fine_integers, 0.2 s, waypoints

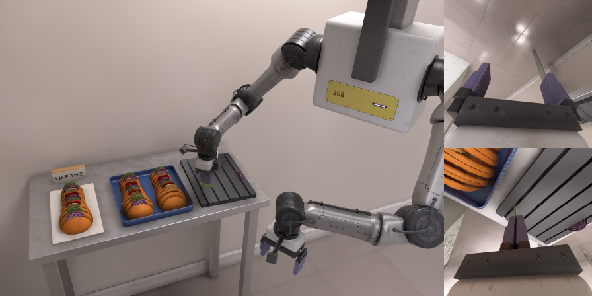R 284 -417 89, 0 0 -100, -94 -33 0, 2. L 450 -3 106, 0 0 -100, 0 -100 0, 94. Camera 1164 311 917, -68 -51 -52, -62 78 4
28430,-41703,8934,25590,-18203,63,154,44992,-303,10632,-31412,-9,-11,9400

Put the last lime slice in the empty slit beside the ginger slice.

33455,-45174,10134,28189,-13856,65,291,45005,-330,10631,-31415,-14,5,9400
